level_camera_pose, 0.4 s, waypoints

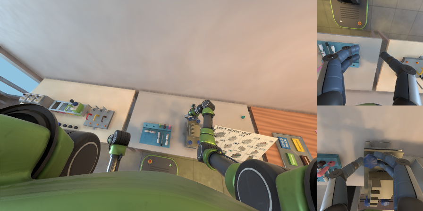R 290 889 387, 0 100 0, 100 0 -2, 23, tips 0 -21 144, 12 17 145, -12 20 146. L -263 784 145, 0 100 0, -99 0 16, 48, tips 0 33 145, 12 -32 146, -12 -32 147. Base. Camera 1022, 0 86 51, 100 0 0
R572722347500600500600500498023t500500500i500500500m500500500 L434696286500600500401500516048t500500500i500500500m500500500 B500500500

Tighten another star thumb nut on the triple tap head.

R573722347500600500587500451008t500531485i500480492m500475490
